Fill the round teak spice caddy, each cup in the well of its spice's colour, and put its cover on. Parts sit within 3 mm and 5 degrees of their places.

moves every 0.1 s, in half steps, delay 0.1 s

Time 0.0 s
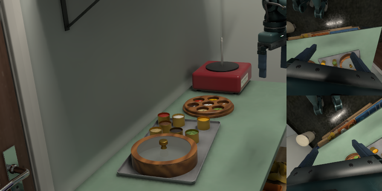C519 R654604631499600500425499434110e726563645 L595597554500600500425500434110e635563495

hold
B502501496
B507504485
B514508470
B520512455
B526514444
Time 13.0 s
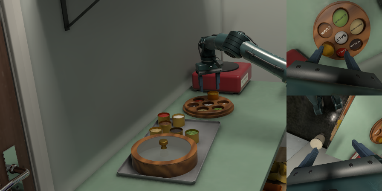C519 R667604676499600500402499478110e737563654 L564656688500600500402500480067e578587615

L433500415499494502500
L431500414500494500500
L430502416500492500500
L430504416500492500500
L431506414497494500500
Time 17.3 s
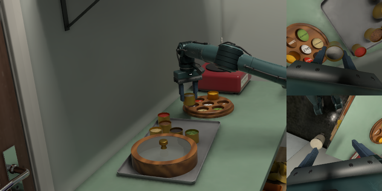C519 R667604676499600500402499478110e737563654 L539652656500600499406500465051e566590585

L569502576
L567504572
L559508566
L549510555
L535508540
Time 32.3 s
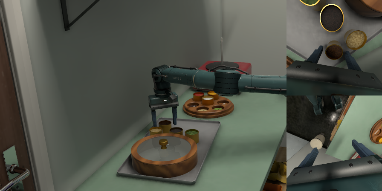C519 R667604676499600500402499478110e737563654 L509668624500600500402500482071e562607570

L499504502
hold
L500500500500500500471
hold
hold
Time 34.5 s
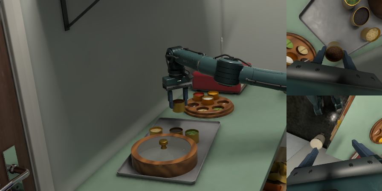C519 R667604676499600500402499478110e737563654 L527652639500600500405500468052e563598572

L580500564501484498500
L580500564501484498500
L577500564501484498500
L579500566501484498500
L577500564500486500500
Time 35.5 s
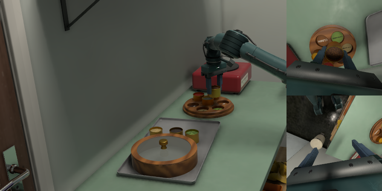C519 R667604676499600500402499478110e737563654 L569653673500600500419500441052e573582598

L542500535500490500500
L525502520501494498500
L510506510e498508506
L503508502e492514501
L498508499e493510500
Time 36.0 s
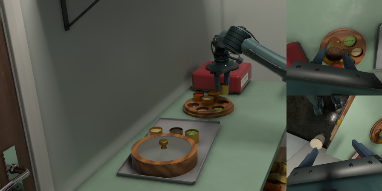C519 R667604676499600500402499478110e737563654 L578653680500600500424500435052e578580607

L498504499e497504500
L500502500
hold
hold
hold
L500512500
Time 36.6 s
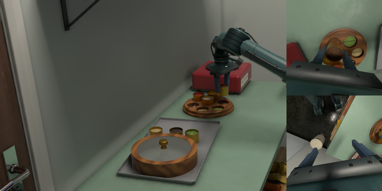C519 R667604676499600500402499478110e737563654 L578655680500600500424501435052e577582606

L500524500
L500536500
L503540500
L502536501
L500528500
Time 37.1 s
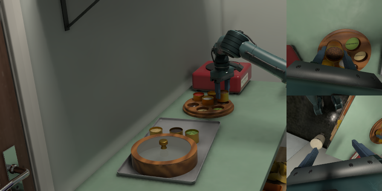C519 R667604676499600500402499478110e737563654 L578663680500600500424501435052e576584608

L498522499
L500516500
L500508500
L500504500500500500510
L500502500500500500509
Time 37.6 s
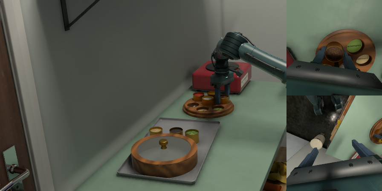C519 R667604676499600500402499478110e737563654 L578667680500600500424501435052e576586609

hold
hold
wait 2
L500476500
L500454497499498502503
L494446491499494502500
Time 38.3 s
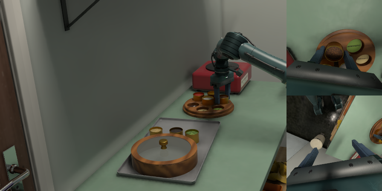C519 R667604677499600500402499478110e737563654 L578666680500600500424501435061e576585609

L483452478500490500500
L467470460500480500500
L453488442500470500503
L442498427498466499500
L436500418498464499500
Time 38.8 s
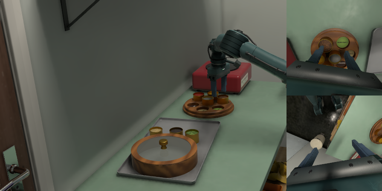C519 R667604676499600500402499478110e737564654 L571656671500600500434500425067e573582598

L432502413499464502500
L431500414499466502500
L431500414500466500500
L432500413500466500500
L434502414497466500500e493538427
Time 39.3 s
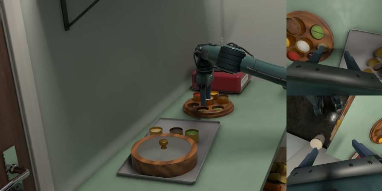C519 R667604676499600500402499478110e737563654 L555656651500600500459500409067e566591575

L434504416497466500500e504514439
L433504415499466502500e512494445
L432506413499466502500e518480451
L430506411499464502500e521472461
L432508413497464500500e519474469
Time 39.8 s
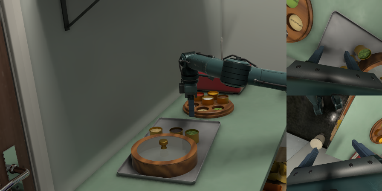C519 R667604676499600500402499478110e737563654 L536657626500600500493500400067e567595558

L436508420498466499500
L445506432500468500500
L463504452499474502500
L478502469499484502500
L489502485500492500500
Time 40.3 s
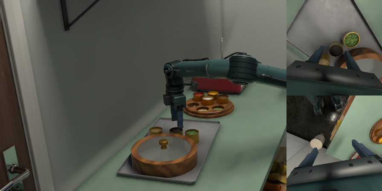C519 R667604676499600500402499478110e737563654 L520659607500600500523500403067e570591552

hold
hold
hold
hold
L500512500
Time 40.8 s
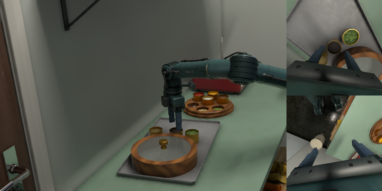C519 R667604676499600500402499478110e737563654 L519659605500600500527500404067e570591551

L500524500
L499536502
L499538502
L500534500
L500524500
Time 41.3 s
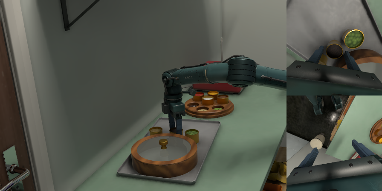C519 R667604676499600500402499478110e737563654 L519667605500600500527500404067e569593552

L500512500
hold
L498500499
L498500499499500502475
L500500500
L500500500500500500500
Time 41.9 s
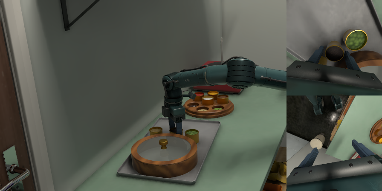C519 R667604676499600500402499478110e737563654 L519669605500600500527500404067e569594552

L500500500
hold
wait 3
L500492500
L500480500
L500462500
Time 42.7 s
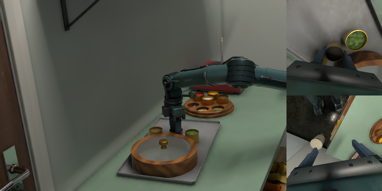C519 R667604676499600500402499478110e737563654 L519669605500600499526500404051e569594552

L502448501
L505440511
L508442523
L515458545500498500500
L522476565e488500534
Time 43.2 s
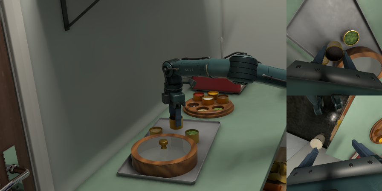C519 R667604676499600500402499478110e737563654 L520655607500600500527500404051e570591552

L527490583501496498500
L530498592
L530500595502496501500
L530498595
L533496599502498501500
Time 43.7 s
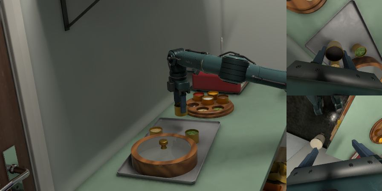C519 R667604676499600500402499478110e737563654 L526652627500600499529499404051e565594565

L533498602503498500500
L535500603503498500500
L533500602
L533502602503498500500
L533506602
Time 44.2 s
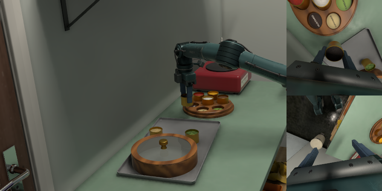C519 R667604676499600500402499478110e737563654 L536653655500600499532499405051e568587589

L531508591500498500500
L528506579500498500500
L518504557502498501500
L512502535
L506500516
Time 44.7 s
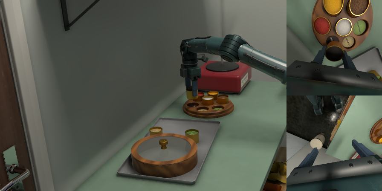C519 R667604677499600500402499478110e737563654 L543655676500600499534499406051e575589611

hold
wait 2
L500500500
L500506500
L500516497
L498528496
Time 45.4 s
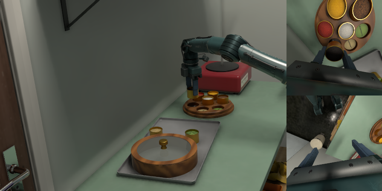C519 R667604676499600500402499478110e737563654 L544655680500600500534500406051e576589612

L498538496
L498538499
L500532500
L500524500
L500518500
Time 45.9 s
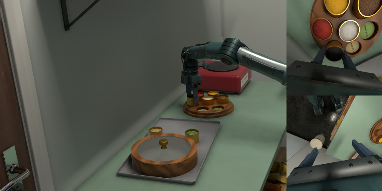C519 R667604676499600500402499478110e737563654 L543663679500600500534500406051e574592613

L500512500
L500506500
L500502500500500500510
hold
hold
hold
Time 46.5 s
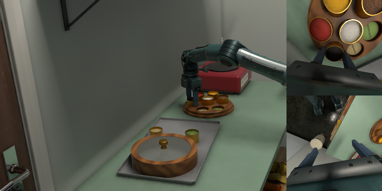C519 R667604676499600500402499478110e737563654 L543667679500600500534500406051e574594613

hold
hold
hold
hold
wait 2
L500480500
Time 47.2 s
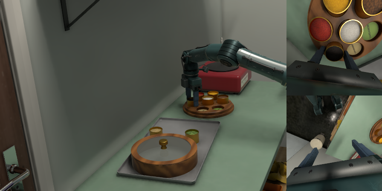C519 R667604676499600500402499478110e737563654 L543667679500600500534500406061e574594613

L500458497500500500503
L498446489500502500500
L497450473500506500505e498470472
L494470449500512500500
L491490427500518500500
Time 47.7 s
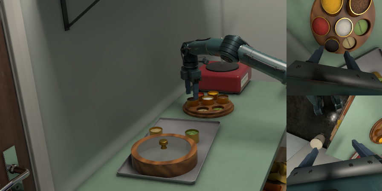C519 R667604677499600500402499478110e737563654 L543656675500600500531500405066e574589609

L486500409500520500500
L485500396498522499500
L486500392498522499500
L485500394500520500500
L487500407499516502500
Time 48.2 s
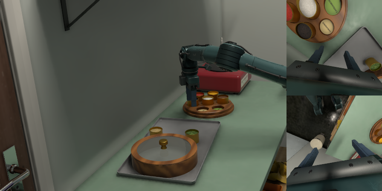C519 R667604676499600500402499478110e737563654 L540656649500600501512501401066e567589582

L490502424497514500500
L491500433497514500500e502520438
L492500425497514500500e517478441
L489500416497516500500e528458439
L487504407498516499500e532462437
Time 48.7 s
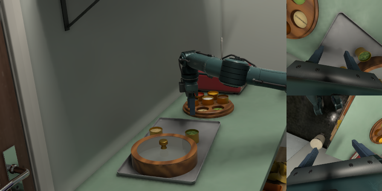C519 R667604676499600500402499478110e737563654 L537656629500600500497500400066e566596561

L486510399498518499500e537466433
L487512398500520500500e538472436
L488512406499520502500
L490510424497518500500
L494508447498514499500
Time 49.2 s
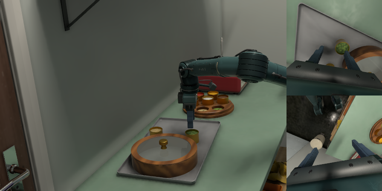C519 R667604676499600500402499478110e737563654 L534659603500600501479501402066e575587544

L496504470498508499500
L499502487
L500500497
hold
hold
L500512503
